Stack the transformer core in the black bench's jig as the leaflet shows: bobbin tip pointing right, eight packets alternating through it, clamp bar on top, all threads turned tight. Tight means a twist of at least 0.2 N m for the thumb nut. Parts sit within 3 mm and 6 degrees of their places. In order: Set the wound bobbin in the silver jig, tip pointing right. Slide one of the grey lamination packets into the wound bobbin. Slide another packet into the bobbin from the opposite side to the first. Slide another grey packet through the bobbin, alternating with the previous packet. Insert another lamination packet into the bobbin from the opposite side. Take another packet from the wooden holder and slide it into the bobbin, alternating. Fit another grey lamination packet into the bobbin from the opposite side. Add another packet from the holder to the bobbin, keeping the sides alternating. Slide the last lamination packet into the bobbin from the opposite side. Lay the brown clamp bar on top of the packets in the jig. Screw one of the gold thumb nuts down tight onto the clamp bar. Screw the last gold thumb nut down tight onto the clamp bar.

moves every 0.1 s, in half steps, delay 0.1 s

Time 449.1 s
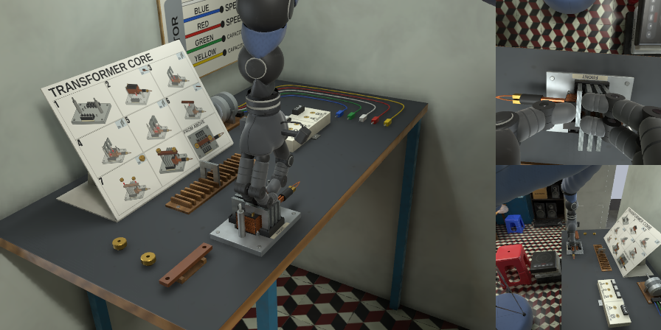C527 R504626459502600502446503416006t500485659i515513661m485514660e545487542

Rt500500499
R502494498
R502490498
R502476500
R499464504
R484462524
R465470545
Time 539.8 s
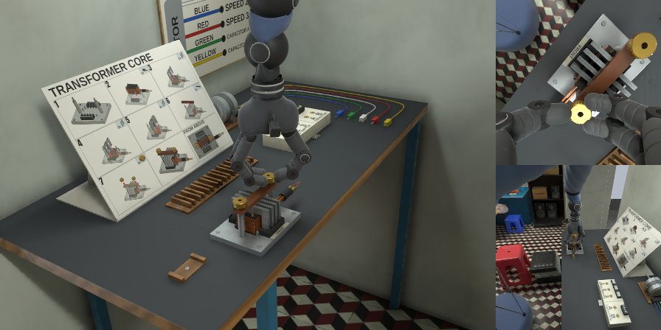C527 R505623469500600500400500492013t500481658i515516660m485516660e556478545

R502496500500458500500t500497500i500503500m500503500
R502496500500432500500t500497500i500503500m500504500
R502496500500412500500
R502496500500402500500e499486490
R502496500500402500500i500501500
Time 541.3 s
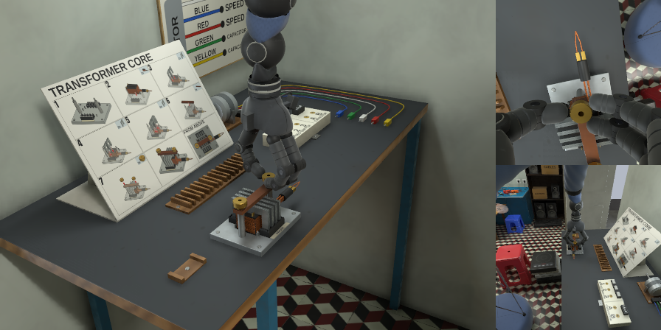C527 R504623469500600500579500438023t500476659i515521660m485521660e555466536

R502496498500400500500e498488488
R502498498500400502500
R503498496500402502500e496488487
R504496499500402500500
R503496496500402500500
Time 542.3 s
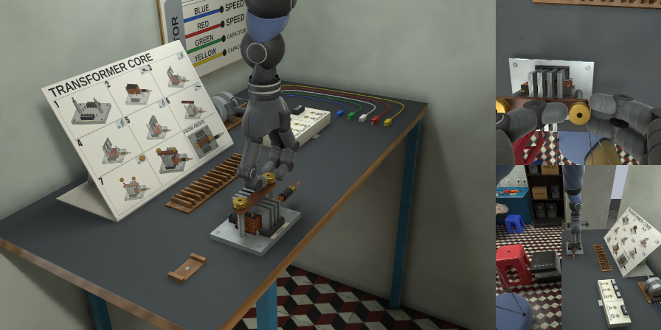C527 R504623469500600501540499592023t500476659i515521660m485521660e553458527

R506498499500400502500
R506496499500400502500
R505496497500400500500e496490487
R504498499500400500500
R504498499500400500500e494488485
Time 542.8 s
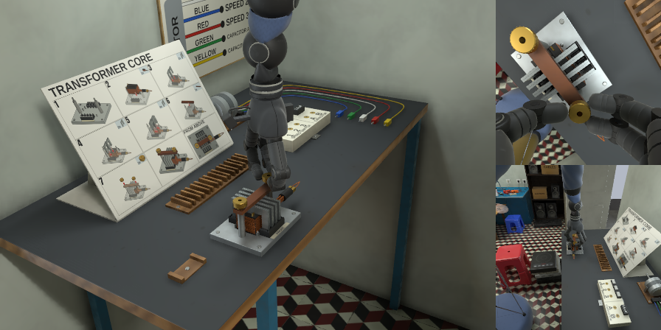C527 R505623469500600500452500588023t500476659i515521660m485521660e553454522

R504496501498410500500
R504496501500444500500
hold
hold
Rt500501500i500499500m500499500
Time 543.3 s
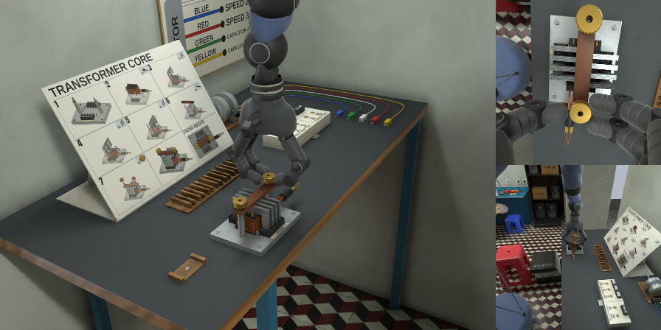C527 R505623469500600500415500552023t500476659i515521660m485521660e553452521

R502496498500504500500t500506500i500495500m500495500
R502496498500510500500
R502498498500526500500i500495500m500495500
R500498498500544500500t500498500i500499500m500495500
R500498500500568500500t500501499i500498499m500499500e498514514
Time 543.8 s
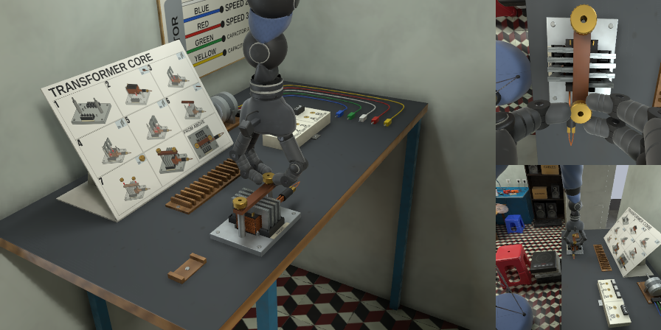C527 R505623469500600500420500560015t500480659i515518661m485517660e553453521

R500498500500586500500t500504497i500497498m500498498
R500498498500596500500t500507496i500496497m500497497
R500498498500600500500i500496498e499518518
R500496500502602500500i500496498m500496498
R500496500502600500500i500496499
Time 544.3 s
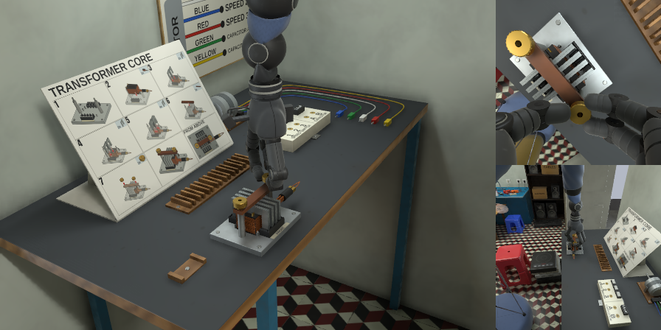C527 R504623469500600499484501599014t500480658i515516659m485516659e553456525

R500496500500600500500
R500496502500600500500e501520520
R500496502500600500500
R500496502500598500500
R500496502500600500500e501518518
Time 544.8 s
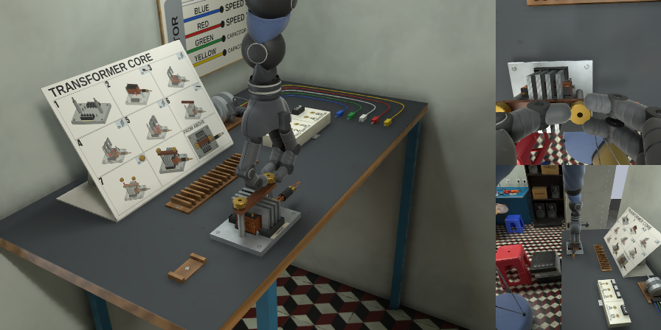C527 R504623469500600500575500567013t500480658i515516660m485516659e554461531

R500496502502600500500
R500496502502600500500
R500496502500598500500
R500494502500598500500e505520521
R502496502500600500500
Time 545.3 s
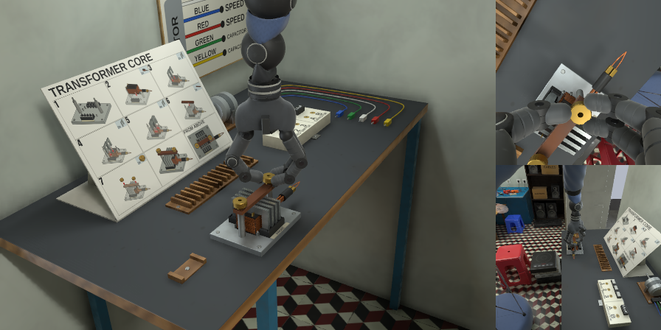C527 R504623469500600500598500482013t500481658i515516660m485517660e554465535

R502496500500600500500e502518516
R502496500500600500500
R504496501500600500500
R504496499500600500500e504520517
R504496499500600500500
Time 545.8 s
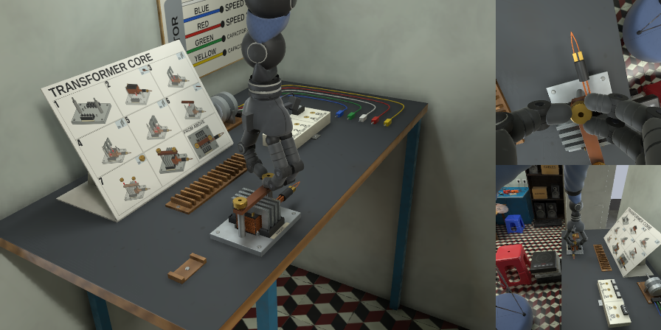C527 R504623470500600500554500416013t500481658i515516660m485517660e555469538

R504496499500600500500
R504496499500600500500
R504496499500600498500e500516512
R504496499500600498500
R505496497500600500500
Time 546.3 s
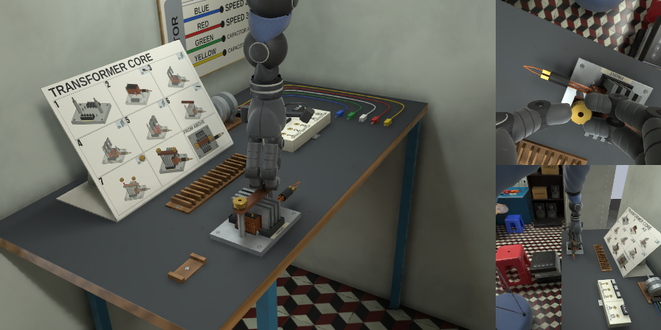C527 R505623470500600500458500409013t500481658i515516660m485517660e556474542

R503496496500600500500
R502496498500600500500e499518510
R503496496500600500500
R503496496500590500500
R500498498500554500500
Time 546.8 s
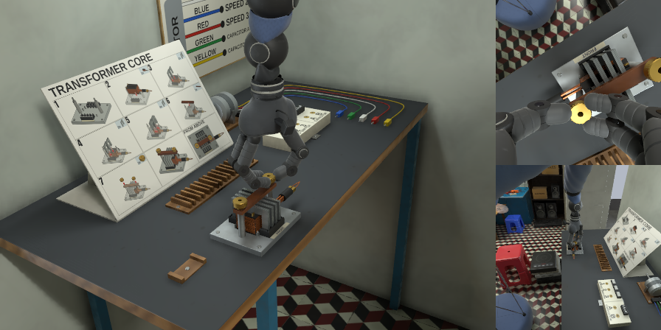C527 R505623469500600500403500477013t500481658i515516660m485517660e556478545

R500498498500518500500
R502496498
R502496498500500500500
hold
hold
R502496500500496500500t500504499i500497499
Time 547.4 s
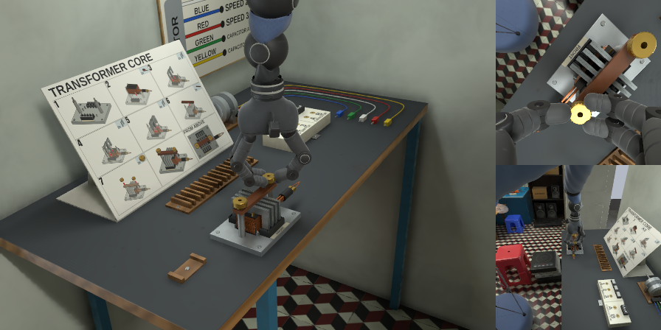C527 R505623469500600500400500493013t500481658i515516660m485516659e556479545

R502496500500490500500t500501500i500499500m500499500
R502496500500474500500t500499500i500501500m500501500
R502496500500456500500t500498500i500502500m500503500e499494494
R502496500502432500500t500497500i500504500m500504500
R502496500502412500500
